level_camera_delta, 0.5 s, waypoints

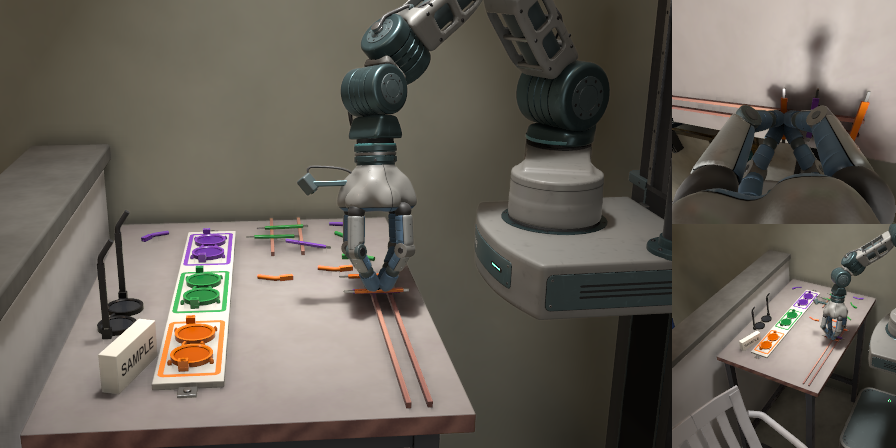R 58 450 1146, 2 97 -26, 64 18 74, 4, tips 0 -12 158, 11 0 157, 0 11 157, -12 0 158. Base. Camera 494, 0 31 95, 100 0 0

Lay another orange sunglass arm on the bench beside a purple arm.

R502517500500500500496t500507496i491500495m500491495r511500494 B500500500
